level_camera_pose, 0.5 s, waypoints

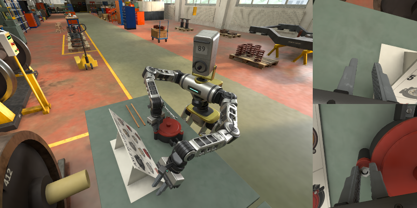R 1 681 682, 0 100 1, 73 0 69, 16. L 6 625 284, -50 82 -27, -47 0 88, 26. Base. Camera 774, 0 58 82, 100 0 0
R500670420500600501573500569016 L501656321450582473453500588026 B500500500

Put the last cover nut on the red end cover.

R500670420500600500472500596031
